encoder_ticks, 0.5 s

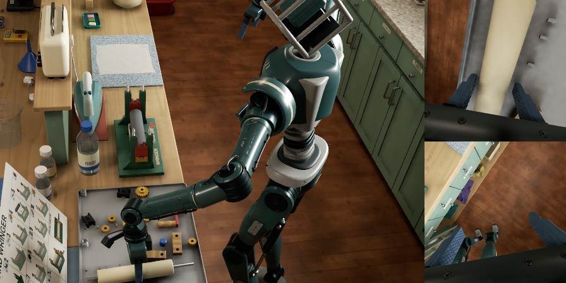R joints 132 75 -106 130 -78 93 -125, 356 -289 1193, 26 1 -96, 0 -100 -1, 110. L joints 95 106 -126 83 -102 66 -152, 178 689 890, -18 17 -97, 68 -69 -25, 61. Torso joints 484. Base. Camera -415 1521 2286, 33 -68 -65, -86 -50 9
3554,2903,846,3532,1165,3108,625,110,3134,3250,620,2988,889,2799,316,61,484,0,0,2048

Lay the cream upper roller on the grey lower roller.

3554,2903,846,3532,1165,3108,624,110,3133,3250,621,2989,888,2800,318,33,484,0,0,2048
